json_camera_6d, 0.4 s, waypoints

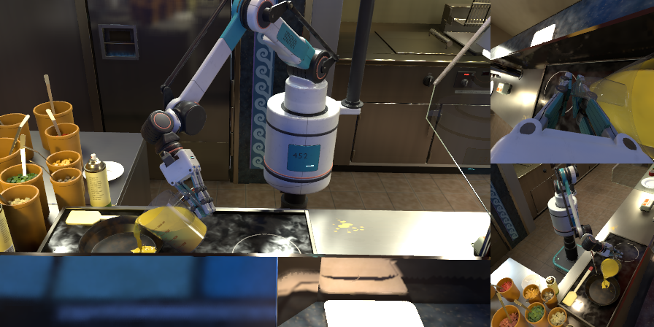R -106 116 1196, 52 84 -15, -79 54 30, 10. Camera 862, 3 -87 -50
{"arm": {"position": [-0.106, 0.116, 1.196], "rotation": [-0.337, 0.035, -0.941, -0.787, 0.537, 0.302], "gripper": 0.010}}

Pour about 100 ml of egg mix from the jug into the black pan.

{"arm": {"position": [-0.107, 0.113, 1.195], "rotation": [-0.339, 0.036, -0.940, -0.786, 0.538, 0.304], "gripper": 0.000}}
